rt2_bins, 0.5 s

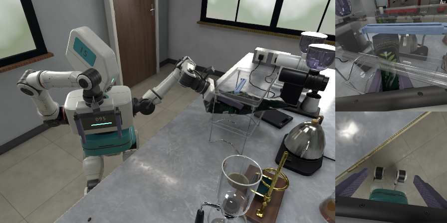R 372 24 95, 0 0 -100, 0 -100 0, 128. L 355 617 165, 30 86 -42, 94 -33 1, 25. Camera 1090 135 686, -81 18 -56, 21 98 0

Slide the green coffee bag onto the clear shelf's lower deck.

0 128 128 128 128 128 128 0 128 128 128 128 129 129 217
